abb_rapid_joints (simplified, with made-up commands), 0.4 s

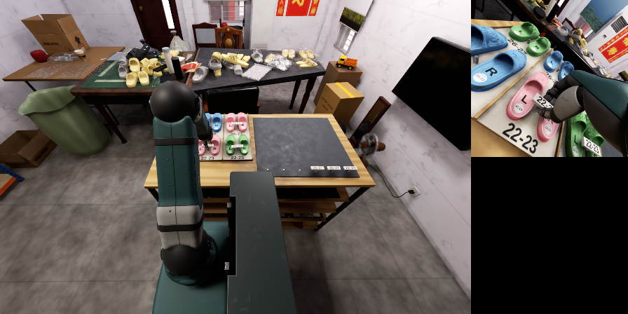R joints 88 35 112 -5 1, 99 -570 60, 1 -3 -100, 3 -100 3, 15, tips 15 31 124, 21 61 125, 5 61 125. Torso joints 599. Base. Head -90 50. Camera -60 96 746, 0 -64 -77, -100 0 0
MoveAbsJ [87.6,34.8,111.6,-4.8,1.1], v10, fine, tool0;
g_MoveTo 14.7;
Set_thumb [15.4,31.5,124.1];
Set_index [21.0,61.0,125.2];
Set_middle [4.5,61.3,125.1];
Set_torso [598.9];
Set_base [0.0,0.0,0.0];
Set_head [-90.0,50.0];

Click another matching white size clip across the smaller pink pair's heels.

MoveAbsJ [87.6,35.5,111.6,-5.5,1.1], v20, fine, tool0;
g_MoveTo 0.0;
Set_thumb [17.0,49.5,118.6];
Set_index [20.1,49.3,120.9];
Set_middle [3.9,55.4,123.3];
